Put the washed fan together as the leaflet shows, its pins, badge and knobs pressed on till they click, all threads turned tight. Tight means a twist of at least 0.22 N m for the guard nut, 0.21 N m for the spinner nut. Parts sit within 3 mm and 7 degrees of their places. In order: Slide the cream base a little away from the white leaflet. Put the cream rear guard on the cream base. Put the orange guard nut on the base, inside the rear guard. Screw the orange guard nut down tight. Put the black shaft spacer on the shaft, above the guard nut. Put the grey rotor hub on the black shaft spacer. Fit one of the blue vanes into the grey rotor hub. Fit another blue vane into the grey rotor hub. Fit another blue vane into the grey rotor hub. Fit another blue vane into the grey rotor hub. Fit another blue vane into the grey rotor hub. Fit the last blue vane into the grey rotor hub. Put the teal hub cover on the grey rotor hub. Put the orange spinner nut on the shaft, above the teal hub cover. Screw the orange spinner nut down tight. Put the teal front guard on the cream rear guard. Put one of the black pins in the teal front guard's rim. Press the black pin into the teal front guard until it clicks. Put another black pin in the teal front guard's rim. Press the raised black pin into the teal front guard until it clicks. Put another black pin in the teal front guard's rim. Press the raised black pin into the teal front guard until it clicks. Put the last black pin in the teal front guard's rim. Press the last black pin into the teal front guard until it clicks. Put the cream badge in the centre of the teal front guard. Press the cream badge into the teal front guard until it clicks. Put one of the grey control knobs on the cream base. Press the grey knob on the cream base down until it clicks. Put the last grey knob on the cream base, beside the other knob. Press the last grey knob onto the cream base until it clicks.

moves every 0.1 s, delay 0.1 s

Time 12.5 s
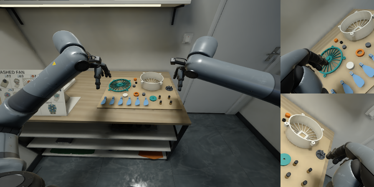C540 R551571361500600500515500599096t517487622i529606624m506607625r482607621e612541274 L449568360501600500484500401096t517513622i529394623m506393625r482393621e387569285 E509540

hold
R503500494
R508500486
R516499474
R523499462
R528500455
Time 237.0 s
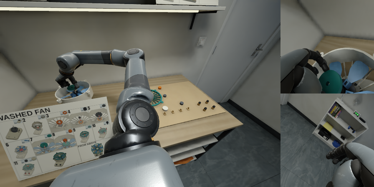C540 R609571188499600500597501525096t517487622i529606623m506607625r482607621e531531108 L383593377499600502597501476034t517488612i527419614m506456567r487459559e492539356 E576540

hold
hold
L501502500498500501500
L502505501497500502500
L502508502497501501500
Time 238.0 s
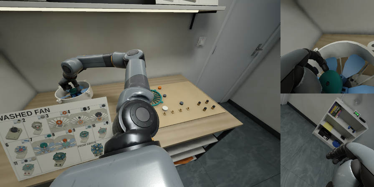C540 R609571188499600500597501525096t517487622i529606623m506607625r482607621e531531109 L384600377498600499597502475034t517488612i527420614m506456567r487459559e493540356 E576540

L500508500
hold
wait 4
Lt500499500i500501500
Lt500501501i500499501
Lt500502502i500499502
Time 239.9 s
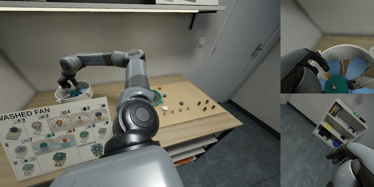C540 R609571188499600500597501525096t517487622i529606623m506607625r482607621e531531109 L384592378497600499597502475039t517492617i527416618m506456571r487460563e494540356 E576540

Li500499500
Lm500500502r500500502
Lm500500501r500500501
Lm500500501r500500501
Lt500502501i500497503m500500505
Lt500508505i501490506m500495523
Lt500516506i501485506m500472543
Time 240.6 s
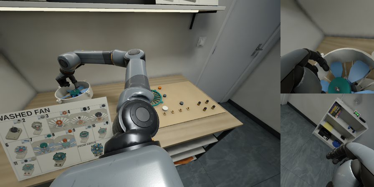C540 R609571188499600500597501525096t517487622i529606623m506607625r482607621e531531109 L383591378498600499597502475042t517493618i527413620m506456578r487460566e493540356 E576540

Lt500517504i501484503m500448543
Li501492500m500448525
Lt501506499i500495500m500463507
Lm500482499
hold
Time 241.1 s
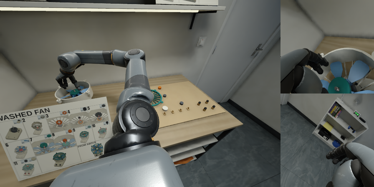C540 R609571188499600500597501525096t517487622i529606623m506607625r482607621e531531108 L383591378498600499597502475096t517512622i529395623m506398625r487460567e493540356 E576540

L502499500t500498501i499507502m500503500
L508493503t500492501i499513501m500511500
L517487507t500488501i498516501m500513500
L533486513500501500500t500487501i499512500m500512500
L547490517500503500500i499511500m500512500
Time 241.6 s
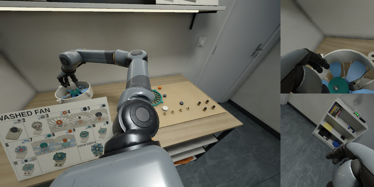C540 R609571188499600500597501525096t517487622i529606623m506607625r482607621e531531109 L389587380497600499597502475080t517504623i528409625m506405624r487460567e501542356 E576540

L557495520500506500500i499512500m500512500
L562499521500508500500t499497498i500505500m500512500
L563502521500510499500t499491499i500505500m500505500
L563505521500512499500t500489500m500505500e547503481
L563507520500513499500t500499500i500501500m500501500e544500478
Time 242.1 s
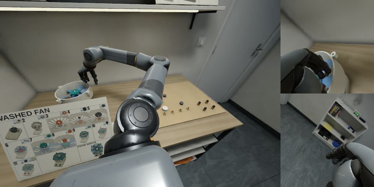C540 R609571188499600500597501525096t517487622i529606623m506607625r482607621e531531108 L420586391497600500592503462054t517492623i526421625m506421624r487460567e527546349 E576540

L562508520500513499500t500497500i500504500m500505500r500500499
L562509520500512499500i500501500m500501500r500500501
L562509520499512499500t500495500r500500501
L563511521499513499500t500498500r500500501
L562512520500513499500t500495500i500502500m500502500r500500498e526504474
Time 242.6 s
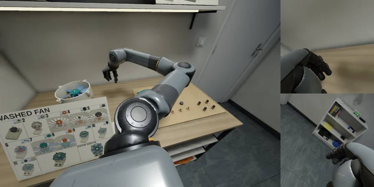C540 R609571188499600500597501525096t517487622i529606623m506607625r482607621e531531108 L454591402498600500581502441046t517486624i526424625m506423624r487460567e547549336 E576540

L562512520500512499500t500499500i500501500m500501500r500500499e523504475
L561512520500512499500t500498500i500499500m500499500e519505477
L560513520500513499500r500500501e516505478
L560514520500513499500e513507481
L561515520500512499500e510508484
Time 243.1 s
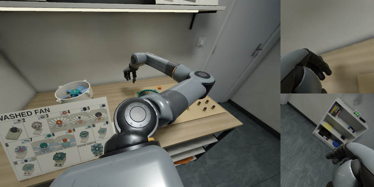C540 R609571188499600500597501525096t517487622i529606623m506607625r482607621e531532109 L487598413499600500565501424044t517484624i526423625m506423624r487460566e557553324 E576540

L560515520500512499500e508509486
L560516520500512499500e505510490
L560518521500512499500e503510493
L559519521500511500500e501510496
L557520520501509500500
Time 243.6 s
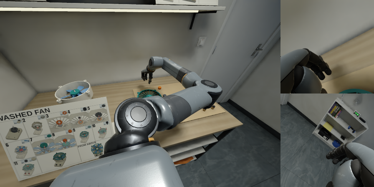C540 R609571188499600500597501525096t517487622i529606623m506607625r482607621e531531109 L520607424500600500546500411044t517484624i526423625m506423624r487460567e559558319 E576540

L554523519501507499500
L547524517500505499500
L533523514
L518519509
L506510505
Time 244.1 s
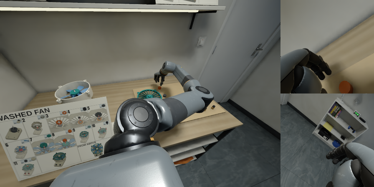C540 R609571188499600500597501525096t517487622i529606623m506607625r482607621e531531108 L544619433500600499537499407044t517484624i526423625m506423624r487460567e556567322 E576540

L501502501
L499499500501500500500
hold
hold
hold
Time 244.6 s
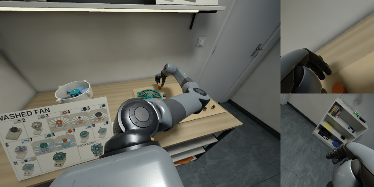C540 R609571188499600500597501525096t517487622i529606623m506607625r482607621e531531109 L545621433500600500538500407044t517484624i526423625m506423624r487460567e555568322 E576540

L501506500
L502512500
L501518501e497506502
L501519501
L500516500
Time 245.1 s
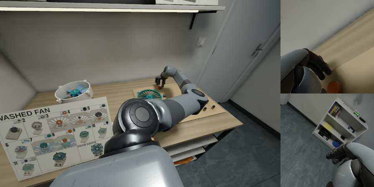C540 R609571188499600500597501525096t517487622i529606623m506607625r482607621e531531108 L546628434500600500538500407044t517484624i526423625m506423624r487460567e554571323 E576540

L500512499500500499500
L500506500
hold
hold
Lt500497500i500503500m500503500
Lt500495500i500505500m500505500
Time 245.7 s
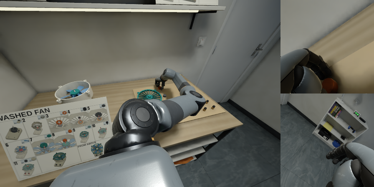C540 R609571188499600500597501525096t517487622i529606623m506607625r482607621e531531108 L546631434501600500538500407043t517483624i526423625m506423624r487460567e554572323 E576540

Lt500495500i500505500
Lt500496500i500505500m500505500
Lt500496500i500505500m500505500
Lt500496500i500505500m500505500
Lt500496500i500505500m500505500
